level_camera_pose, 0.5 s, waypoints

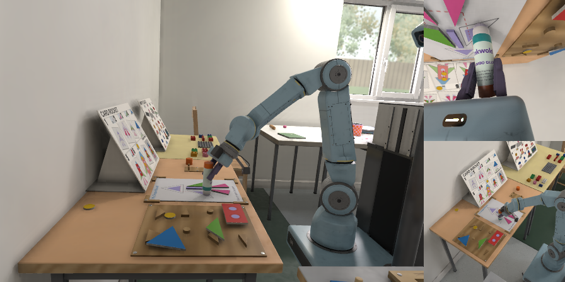R 11 279 845, -55 81 -22, 41 3 -91, 28. Base. Camera 349, 1 19 98, 100 -6 0
R503570461445581478541503409028 B500500500

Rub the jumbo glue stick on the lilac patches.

R502570462446581479541503409000
